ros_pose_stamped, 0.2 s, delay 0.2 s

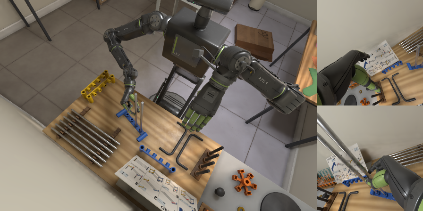R 465 -59 218, 24 87 -43, 96 -26 2, 5, tips 16 33 124, 16 59 126, 7 45 62, -10 43 56, -21 40 53. L 452 192 517, 0 0 -100, -100 0 0, 96, tips 15 12 123, 21 -106 124, 4 -106 125, -13 -107 122, -28 -104 102. Base. Camera 758 176 1037, -43 -17 -89, -55 83 11
right_pose: {position: {x: 0.4649, y: -0.0592, z: 0.2182}, orientation: {x: -0.670, y: -0.516, z: -0.428, w: 0.319}}
right_gripper: {position: 0.0047}
right_thumb: {thumb_x: 0.0156, thumb_y: 0.0326, thumb_z: 0.1240}
right_index: {index_x: 0.0159, index_y: 0.0594, index_z: 0.1255}
right_middle: {middle_x: 0.0066, middle_y: 0.0454, middle_z: 0.0624}
right_ring: {ring_x: -0.0099, ring_y: 0.0429, ring_z: 0.0564}
right_little: {little_x: -0.0214, little_y: 0.0401, little_z: 0.0530}
left_pose: {position: {x: 0.4525, y: 0.1923, z: 0.5169}, orientation: {x: 0.707, y: -0.707, z: -0.001, w: 0.001}}
left_gripper: {position: 0.0960}
left_thumb: {thumb_x: 0.0150, thumb_y: 0.0120, thumb_z: 0.1231}
left_index: {index_x: 0.0211, index_y: -0.1056, index_z: 0.1242}
left_middle: {middle_x: 0.0040, middle_y: -0.1062, middle_z: 0.1253}
left_ring: {ring_x: -0.0125, ring_y: -0.1069, ring_z: 0.1215}
left_little: {little_x: -0.0281, little_y: -0.1044, little_z: 0.1022}
base: {forward: 0.0000, left: 0.0000, turn_left: 0.000}

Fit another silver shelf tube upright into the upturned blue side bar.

right_pose: {position: {x: 0.4621, y: -0.0704, z: 0.2242}, orientation: {x: -0.670, y: -0.516, z: -0.428, w: 0.319}}
right_gripper: {position: 0.0056}
right_thumb: {thumb_x: 0.0156, thumb_y: 0.0329, thumb_z: 0.1239}
right_index: {index_x: 0.0159, index_y: 0.0609, index_z: 0.1256}
right_middle: {middle_x: 0.0065, middle_y: 0.0454, middle_z: 0.0623}
right_ring: {ring_x: -0.0100, ring_y: 0.0426, ring_z: 0.0560}
right_little: {little_x: -0.0212, little_y: 0.0401, little_z: 0.0533}
left_pose: {position: {x: 0.4525, y: 0.1925, z: 0.5169}, orientation: {x: 0.707, y: -0.707, z: 0.000, w: 0.001}}
base: {forward: 0.0000, left: 0.0001, turn_left: 0.000}
